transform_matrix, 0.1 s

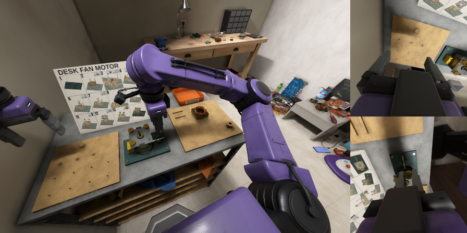R 399 -80 154, 0 0 -100, -100 1 0, 20. L 478 269 178, 0 0 -100, 0 -100 0, 94. Base. Head -23 46. Camera 125 -32 477, 64 -27 -72, -39 -92 0
right matrix: -0.009 -1.000 -0.002 0.399 -1.000 0.009 -0.003 -0.080 0.003 0.002 -1.000 0.154; gripper: 0.020
left matrix: 1.000 0.000 -0.001 0.478 0.000 -1.000 -0.001 0.269 -0.001 0.001 -1.000 0.178; gripper: 0.094
base: 0.000 0.000 0.000
head: -0.401 0.801

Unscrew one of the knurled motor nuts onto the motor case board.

right matrix: -0.616 -0.788 -0.003 0.404 -0.788 0.616 -0.001 -0.116 0.003 0.002 -1.000 0.154; gripper: 0.000
left matrix: 1.000 0.000 0.000 0.478 0.000 -1.000 -0.001 0.269 0.000 0.001 -1.000 0.178
